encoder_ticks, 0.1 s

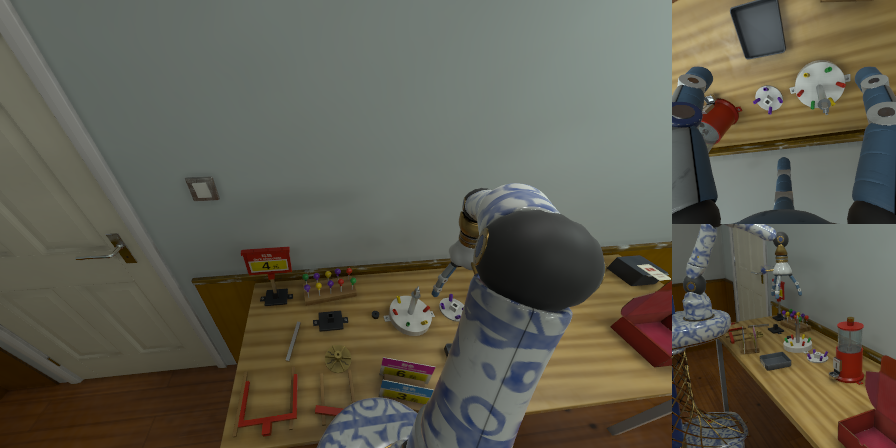R joints 32 17 0 100 -8 62 -70, 423 -256 317, -4 -11 -99, 73 67 -10, 142, tips 0 -82 147, 71 41 147, -71 41 147. Torso joints 586. Base. Camera 27 141 845, 80 -9 -59, -12 -99 0
2407,2236,2051,3184,1961,2757,1246,142,0,-82,147,71,41,147,-71,41,147,586,0,0,2048

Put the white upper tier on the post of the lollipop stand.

2496,2280,2114,3178,1980,2723,1274,142,0,-82,147,71,41,147,-71,41,147,586,0,0,2048
